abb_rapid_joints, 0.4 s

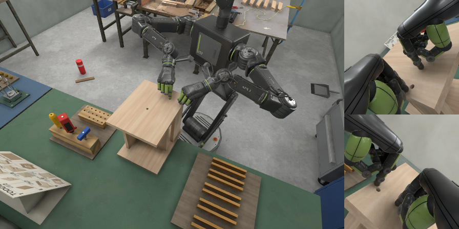R joints 101 21 -93 109 46 -49 71, 486 110 1120, 26 32 -91, 71 58 40, 0, tips 21 44 80, 17 48 124, 6 44 75, -10 40 66, -22 39 60. L joints 72 67 -59 133 54 -60 52, 468 174 1119, 34 -21 -92, -87 31 -39, 0, tips 21 -44 80, 18 -47 124, 6 -43 74, -10 -40 67, -22 -39 59. Torso joints 453. Base. Camera 941 582 1778, -46 -45 -77, -74 67 6
T_ROB_R: MoveAbsJ [100.5,21.5,-93.4,109.4,46.3,-49.0,71.0], vmax, fine, tool0;
T_ROB_R: g_MoveTo 0.0;
T_ROB_R: Set_thumb [20.7,44.5,80.0];
T_ROB_R: Set_index [17.2,48.1,124.4];
T_ROB_R: Set_middle [6.1,43.6,74.6];
T_ROB_R: Set_ring [-10.0,40.4,66.4];
T_ROB_R: Set_little [-22.3,38.6,59.6];
T_ROB_L: MoveAbsJ [72.2,67.2,-58.9,132.7,54.3,-59.8,51.5], vmax, fine, tool0;
T_ROB_L: g_MoveTo 0.0;
T_ROB_L: Set_thumb [20.7,-43.9,80.3];
T_ROB_L: Set_index [17.6,-46.7,124.2];
T_ROB_L: Set_middle [6.4,-43.5,73.9];
T_ROB_L: Set_ring [-10.1,-39.8,66.5];
T_ROB_L: Set_little [-22.1,-38.9,59.4];
Set_torso [453.5];
Set_base [0.0,0.0,0.0];

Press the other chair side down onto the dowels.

T_ROB_R: MoveAbsJ [103.5,24.9,-96.0,99.1,58.8,-38.9,56.7], vmax, fine, tool0;
T_ROB_R: Set_thumb [21.5,45.2,80.4];
T_ROB_R: Set_index [17.2,47.6,124.8];
T_ROB_R: Set_middle [5.9,43.1,75.4];
T_ROB_R: Set_ring [-9.9,40.4,66.3];
T_ROB_R: Set_little [-22.3,38.6,59.5];
T_ROB_L: MoveAbsJ [72.5,66.4,-59.0,131.7,54.8,-60.0,50.9], vmax, fine, tool0;
T_ROB_L: Set_thumb [20.9,-44.8,80.7];
T_ROB_L: Set_index [16.6,-48.5,124.7];
T_ROB_L: Set_middle [6.3,-43.4,74.4];
T_ROB_L: Set_ring [-10.2,-39.8,66.4];
T_ROB_L: Set_little [-21.9,-39.0,59.8];
Set_base [-0.1,0.0,0.0];
